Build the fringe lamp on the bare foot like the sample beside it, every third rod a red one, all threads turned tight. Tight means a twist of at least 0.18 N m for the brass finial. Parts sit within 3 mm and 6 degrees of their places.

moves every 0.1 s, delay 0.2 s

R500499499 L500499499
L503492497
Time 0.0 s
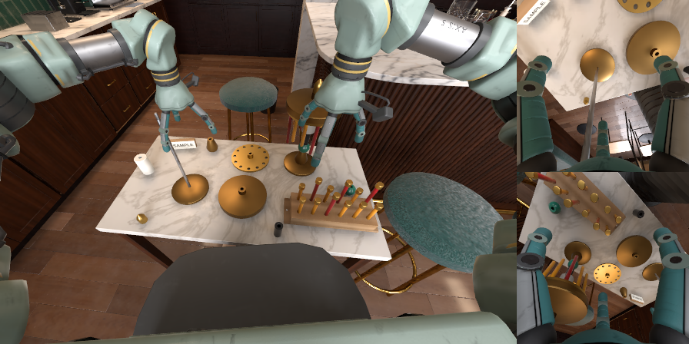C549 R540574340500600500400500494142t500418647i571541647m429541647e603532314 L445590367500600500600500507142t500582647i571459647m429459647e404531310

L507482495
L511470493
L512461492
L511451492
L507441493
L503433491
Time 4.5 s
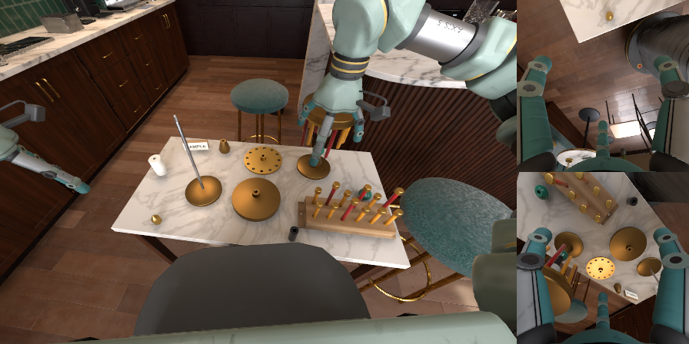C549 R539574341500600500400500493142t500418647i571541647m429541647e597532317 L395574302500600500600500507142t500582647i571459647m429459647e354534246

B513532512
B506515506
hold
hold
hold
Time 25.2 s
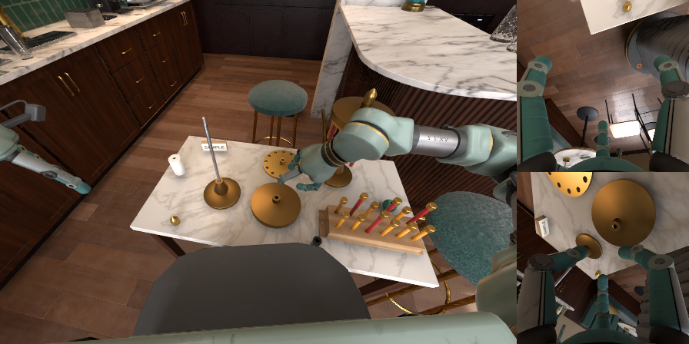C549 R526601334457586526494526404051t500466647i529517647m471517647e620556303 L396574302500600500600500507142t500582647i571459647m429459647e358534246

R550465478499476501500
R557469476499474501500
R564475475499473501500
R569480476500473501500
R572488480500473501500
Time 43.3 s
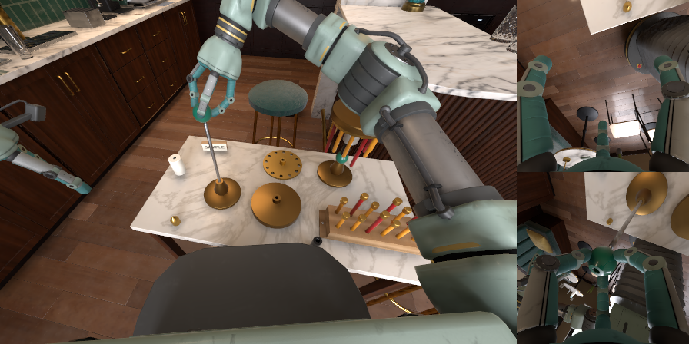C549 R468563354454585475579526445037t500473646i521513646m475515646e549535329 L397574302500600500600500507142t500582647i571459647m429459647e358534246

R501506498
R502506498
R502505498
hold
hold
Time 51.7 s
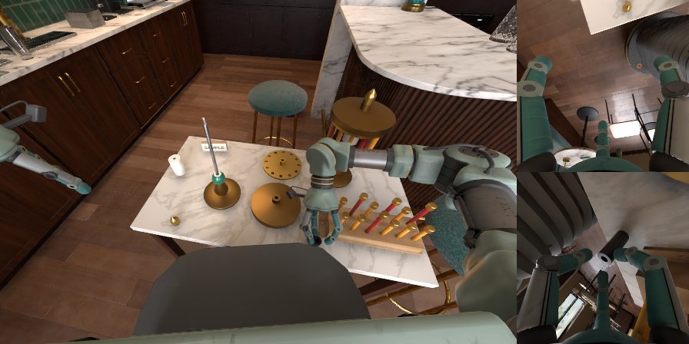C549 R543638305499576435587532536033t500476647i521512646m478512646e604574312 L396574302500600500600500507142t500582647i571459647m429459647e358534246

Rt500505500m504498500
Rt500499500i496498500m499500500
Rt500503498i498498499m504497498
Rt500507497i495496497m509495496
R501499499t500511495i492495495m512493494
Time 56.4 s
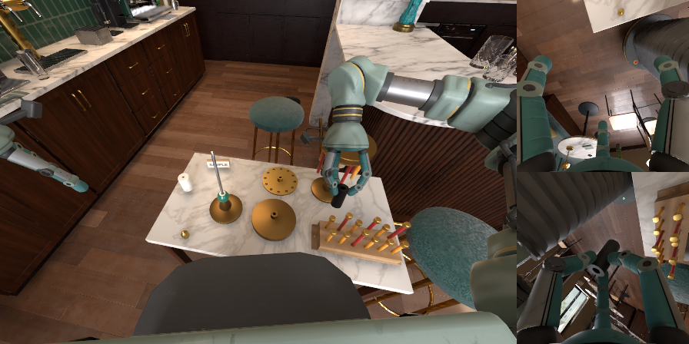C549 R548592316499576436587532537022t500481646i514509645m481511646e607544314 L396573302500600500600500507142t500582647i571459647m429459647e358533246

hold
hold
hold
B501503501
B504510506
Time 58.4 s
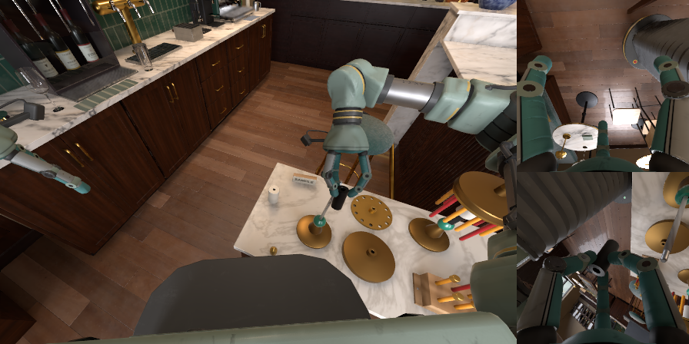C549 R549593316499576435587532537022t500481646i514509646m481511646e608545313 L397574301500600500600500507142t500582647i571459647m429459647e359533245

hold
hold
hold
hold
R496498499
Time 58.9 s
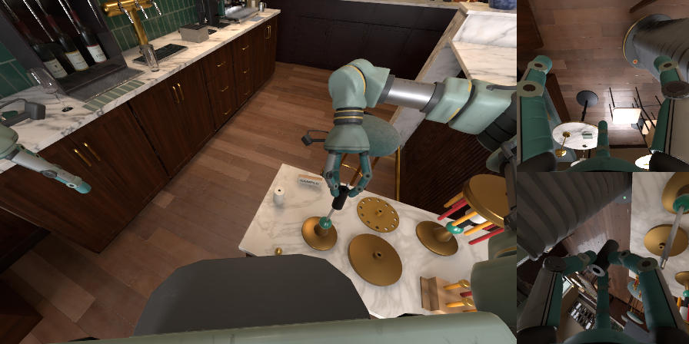C549 R548593317498576436587532536022t500481646i514509646m481511646e606545314 L396573302500600500600500507142t500582647i571459647m429459647e357534246

hold
hold
hold
hold
hold
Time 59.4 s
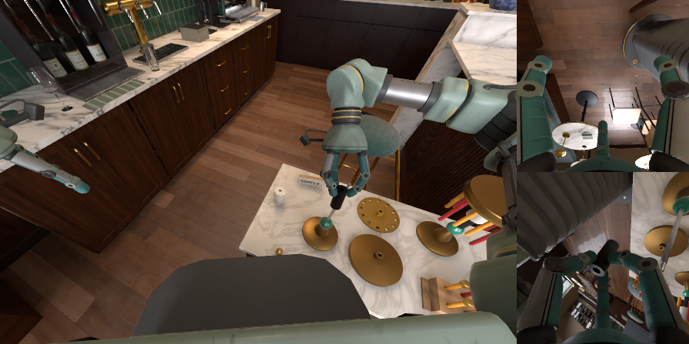C549 R548593316499576436587532537022t500481646i514509646m481511646e607545314 L396574302500600500600500507142t500582647i571459647m429459647e358534246

hold
hold
R506491504502501500500
R514483511505502500500
R523472521509504500500
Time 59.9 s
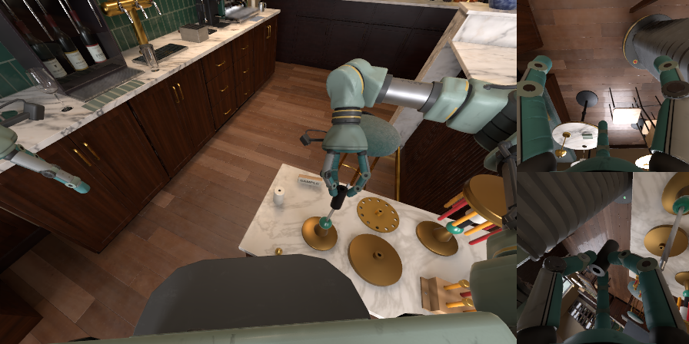C549 R548593316499576436587532537022t500481646i514509646m481511646e607545314 L396574302500600500600500507142t500582647i571459647m429459647e358534246

R530466527512505499500
R533469530513505499500
R531479529512505499500
R523497521509503499500
R514512513
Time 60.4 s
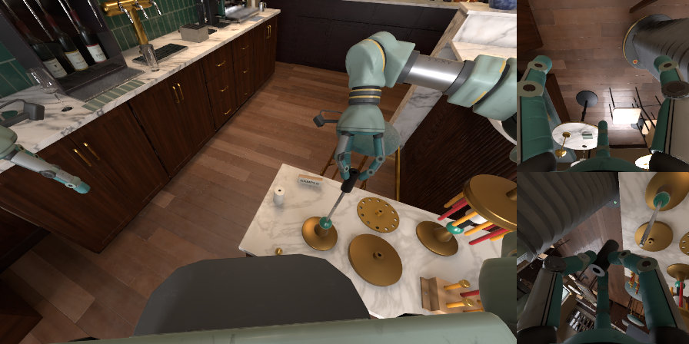C549 R557583326496584446589527536022t500481646i514509646m481511646e611534309 L396573302500600500600500507142t500582647i571459647m429459647e358534246

R506515505
hold
hold
hold
hold
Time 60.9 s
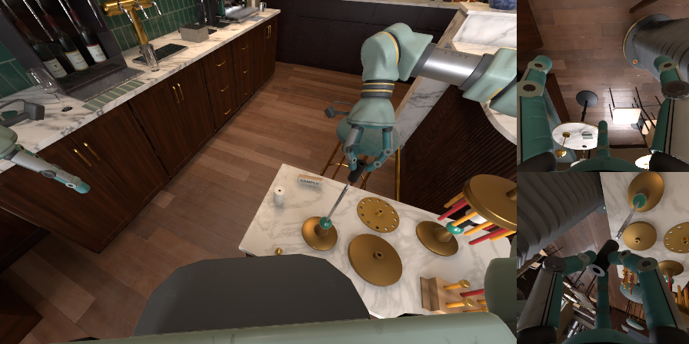C549 R561586331496587451590524535022t500481646i514509646m481511646e613536308 L396574302500600500600500507142t500582647i571459647m429459647e358534246

hold
hold
R501500499
R501502499
R501505498500500501500
R501506498
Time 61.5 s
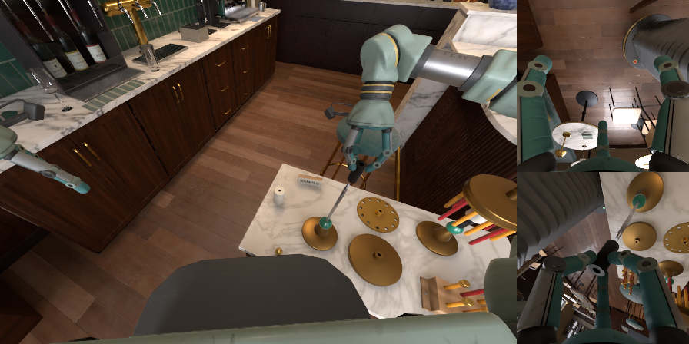C549 R561587331496587451590524535022t500481646i514509646m481511646e613536308 L396573302500600500600500507142t500582647i571459647m429459647e358534246

R501506498
R501506499
R501506499501500501500
R501507499
R501507498
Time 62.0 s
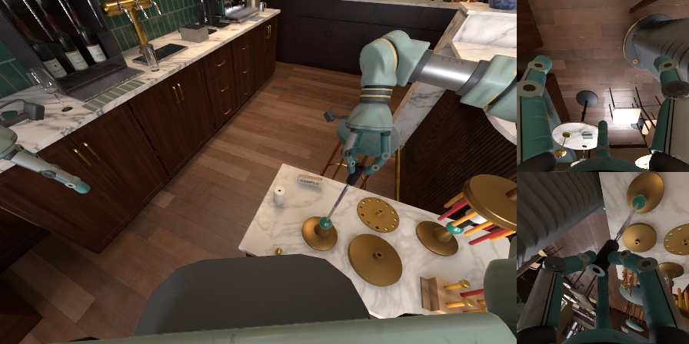C549 R562589331495587451590525535022t500481646i514509646m481511646e613538308 L396573302500600500600500507142t500582647i571459647m429459647e358534246

R501507498
R501506498
R501506499
R501506499
R501507499
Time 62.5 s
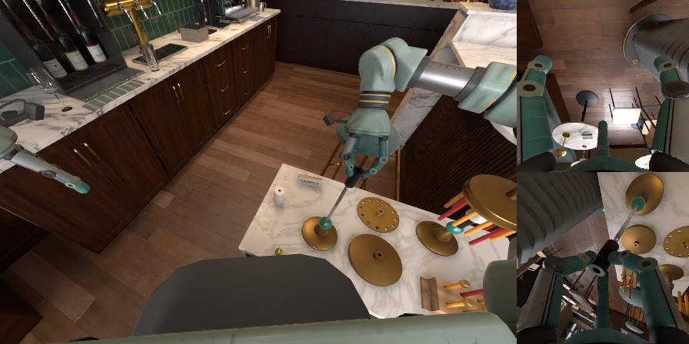C549 R562592331494587452590525535022t500481646i514509646m481511646e614540308 L396573302500600500600500507142t500582647i571459647m429459647e358534246

R500507499
R500506499
R500506499
R500506498
R501505498
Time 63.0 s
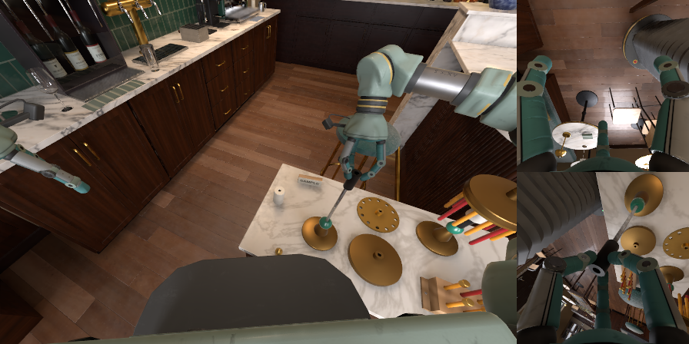C549 R562595331494587452590526535022t500481646i514509646m481511646e614541308 L396573302500600500600500507142t500582647i571459647m429459647e358534246

R501503498
hold
hold
hold
R501511499
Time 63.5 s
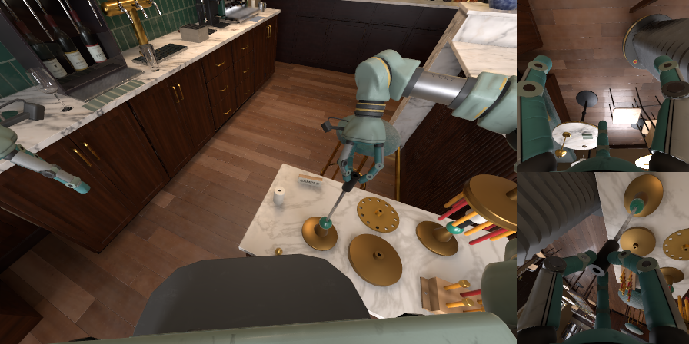C549 R562597331494587452590526536022t500481646i514509646m481511646e614542308 L396573302500600500600500507142t500582647i571459647m429459647e358534246

R500524499
R500539499
R500548499
R501553499
R501556498
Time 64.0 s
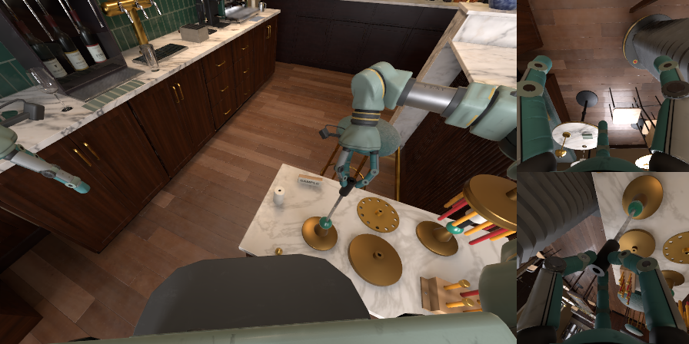C549 R562606331494587451590526536022t500481646i514509646m482511646e614548309 L396573302500600500600500507142t500582647i571459647m429459647e358534246

R501556498
R501557498
R501557498
R501556498
R501549498
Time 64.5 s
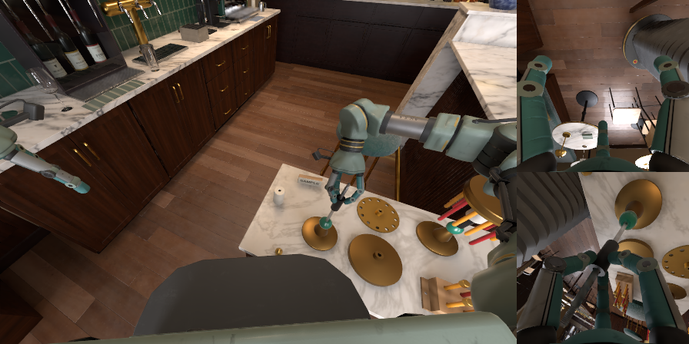C549 R562628331494587451590526535022t500481646i514509646m482511646e612560310 L396573302500600500600500507142t500582647i571459647m429459647e358534246

R501541498
R501530498
R501521498t499506497i499499499m507492496
R501513498t500502499i500499500m502497499
Rt500499500i501501500m499500500
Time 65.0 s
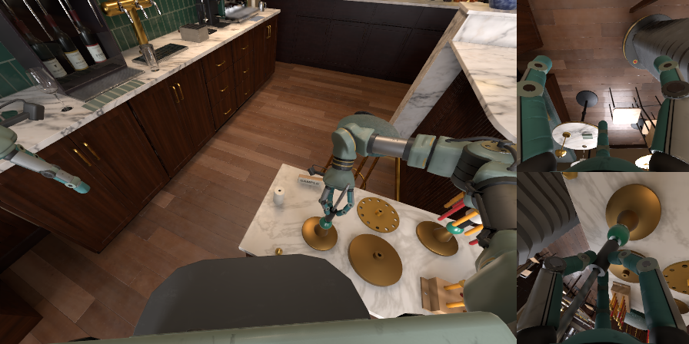C549 R562644331494587451590526535022t500481646i514508646m482511646e610568310 L396573302500600500600500507142t500582647i571459647m429459647e358534246

Rt500498500i502502500m498501500
Rt500497500i503503500m497501500
R500500499t500496500i504503500m496502500
Rt500493500i508504501m494503500
Ri507504501m496502501
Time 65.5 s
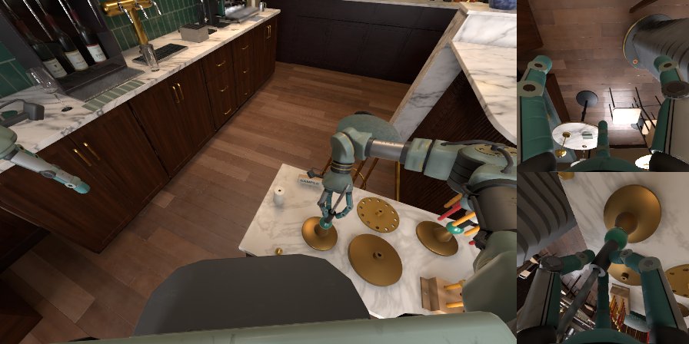C549 R562646330494587451590525536029t500477646i517511646m479513646e609569310 L396573302500600500600500507142t500582647i571459647m429459647e358534246

hold
hold
Ri502501500e497497503
Ri501500500e496487506
Re494479509
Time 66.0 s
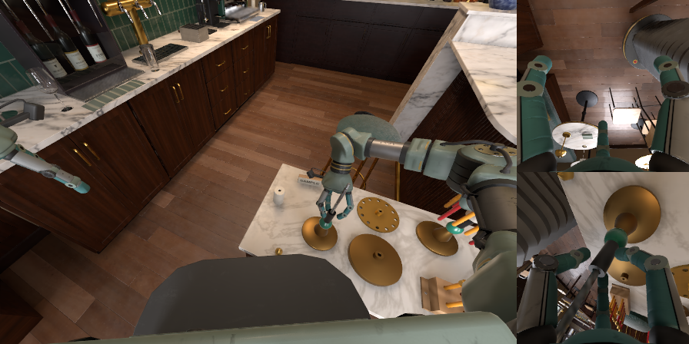C549 R562646331494587452590525536041t500471646i524514647m475515647e609569310 L396573302500600500600500507142t500582647i571459647m429459647e358534246

Re492476511
Re491476511
R501498499e489475511
Re488475511
Re487475511
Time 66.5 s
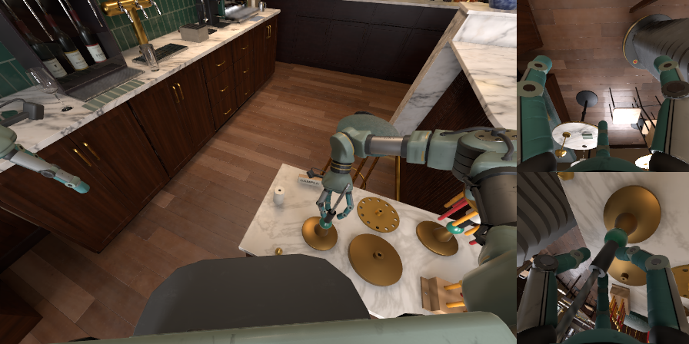C549 R561646331494587451590526536042t500471646i525514647m475515647e607561313 L396573302500600500600500507142t500582647i571459647m429459647e358534246

Re487481510
hold
hold
hold
hold
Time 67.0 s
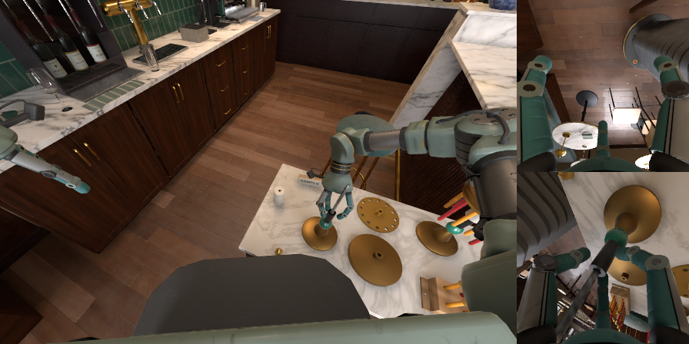C549 R562647331494587452590525535042t500471646i525514647m475515647e604554316 L396574302500600500600500507142t500582647i571459647m429459647e358534246

hold
hold
R501488505
R502477512t500495500i504502500m496502500
R499464523t500491500i508505500m492504500
R494460530501501500500
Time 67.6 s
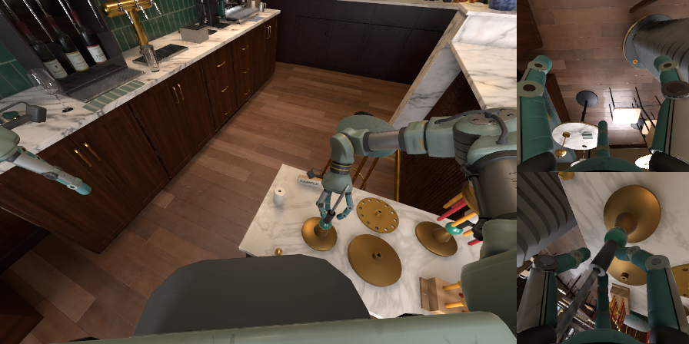C549 R562645332494587452590525535043t500470646i526515647m474515647e603553316 L396575302500600500600500507142t500582647i571459647m429459647e358534246

R482472534506503499500t500495500
R470490535512505498500i502501500
R458508535517506496500
R452518535519507496500
R449522535520507496500
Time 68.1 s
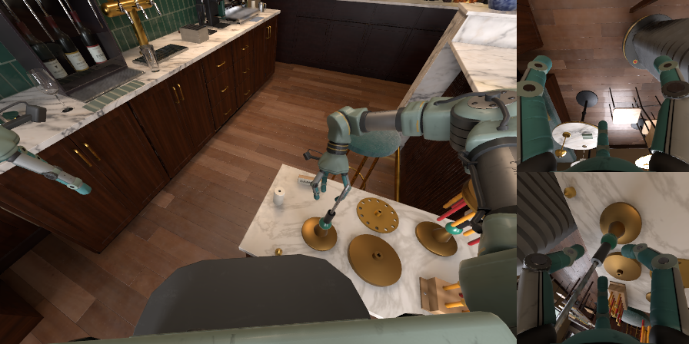C549 R554637345494592460592521534060t500462646i533519647m467519647e597549320 L396575302500600500600500507142t500582647i571459647m429459647e358534246

R448524535520507496500
R448524536520507496500
R448524535519507497500
R453526532518506497500
R460529527516505497500
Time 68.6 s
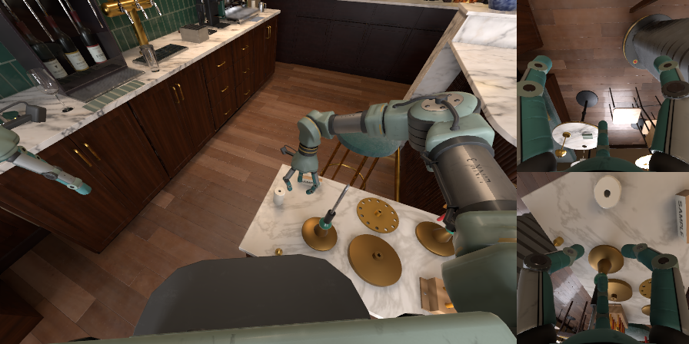C549 R534647360498599485596507529060t500462646i533519647m467519647e582554326 L396575302500600500600500507142t500582647i571459647m429459647e358534246

R472531518511504498500
R484530510507502499500
R494522504
hold
hold
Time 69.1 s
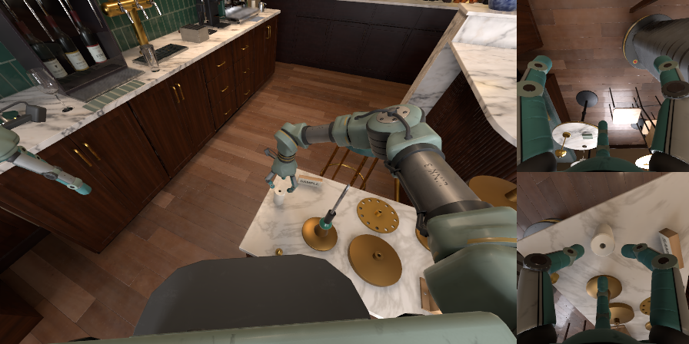C549 R523658368500600499597500525060t500462646i533519647m467519647e570563328 L396575302500600500600500507142t500582647i571459647m429459647e358534246

hold
hold
R500509498
R500519499t500504500i496498500m504498500
R499528499t500505500m505498500
R500529499i496497500m505498500
